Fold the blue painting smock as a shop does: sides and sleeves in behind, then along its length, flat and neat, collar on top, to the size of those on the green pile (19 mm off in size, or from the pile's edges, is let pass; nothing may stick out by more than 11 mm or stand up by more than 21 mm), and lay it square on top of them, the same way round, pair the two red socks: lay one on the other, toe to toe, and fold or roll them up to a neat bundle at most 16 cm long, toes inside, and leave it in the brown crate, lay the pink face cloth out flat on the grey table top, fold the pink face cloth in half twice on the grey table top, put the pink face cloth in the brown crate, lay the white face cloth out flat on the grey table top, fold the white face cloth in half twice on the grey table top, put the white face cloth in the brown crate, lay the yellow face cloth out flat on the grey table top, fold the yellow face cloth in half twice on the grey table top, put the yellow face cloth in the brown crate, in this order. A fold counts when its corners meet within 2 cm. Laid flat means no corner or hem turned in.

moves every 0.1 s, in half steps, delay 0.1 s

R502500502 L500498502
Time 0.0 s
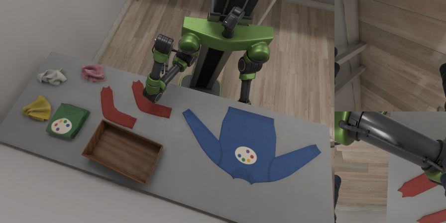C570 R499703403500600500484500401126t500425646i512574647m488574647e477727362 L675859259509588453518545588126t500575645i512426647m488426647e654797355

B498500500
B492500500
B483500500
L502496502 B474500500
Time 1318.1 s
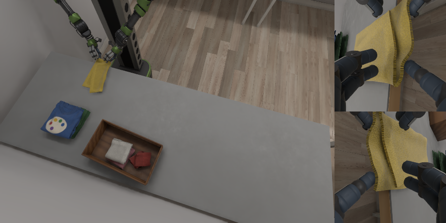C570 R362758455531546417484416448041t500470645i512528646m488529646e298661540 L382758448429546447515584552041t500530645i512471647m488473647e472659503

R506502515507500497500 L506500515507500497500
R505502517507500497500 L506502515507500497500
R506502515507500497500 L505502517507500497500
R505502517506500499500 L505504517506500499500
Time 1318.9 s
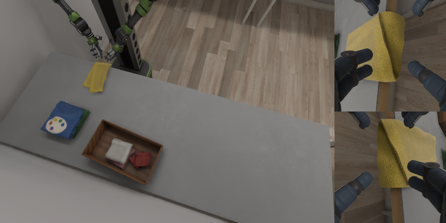C570 R363759460531551420483420442045t500468646i512530646m488531646e294660538 L384759454430551450517579558045t500532646i512469647m488470647e476657499

hold
hold
hold
hold
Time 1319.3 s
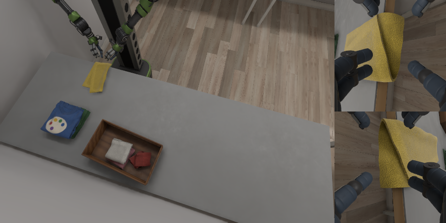C570 R363759461532552421483421441045t500468646i512530646m488531646e293660538 L384759455430552451517579559045t500532646i512469647m488470647e477657498

hold
hold
hold
R500488500502500498500t500495500i500506500m500505500 L500490498502500498500t500505500i500495500m500495500
R500478500507500497500t500487500i500514500m500513500 L502480498504500499500t500507500i500493500m500492500
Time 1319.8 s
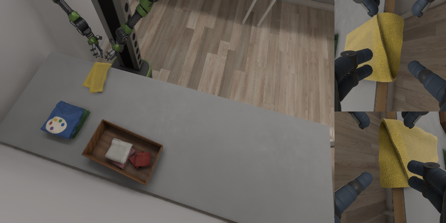C570 R363759461532552421482421441046t500467646i512531646m488531646e293660538 L384759454430552451517579559046t500533646i512469647m488469647e477657499

R498470500509500497500t500479500i500522500m500521500 L502474498506500499500i500493500m500493500
R498470500509500497500t500482500m500518500 L502472500506500499500
R500468500507500497500 L502472500504500499500
R500468500507500497500 L502470498504500499500t500501500
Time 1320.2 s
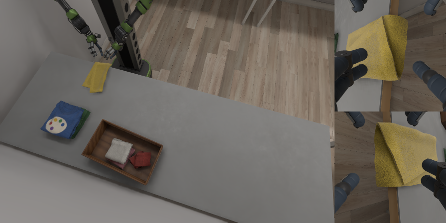C570 R363753461532556423481425437086t500447646i512551647m488551647e295658544 L385754454431555453518576562059t500538646i512462647m488462647e477655505

R498468498509500497500 L503472496504500499500
R497470493509500497500 L503472496506500499500
R498470477511500496500 L506474491
R497470459513500494500 L511474484504500499500
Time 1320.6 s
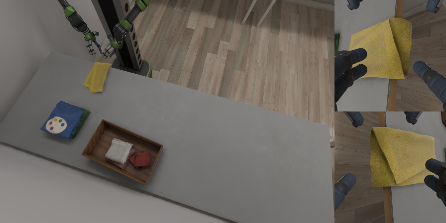C570 R363748460533559427480429433089t500446646i512552646m488552646e299657549 L385749454431557454519574564059t500539646i512462647m488462647e475654512

R496468442517500495500 L514474478504500499500
R497468437517500495500 L517476474
R495468436519498495500 L517476474504500499500
R494470438517500495500 L515478474
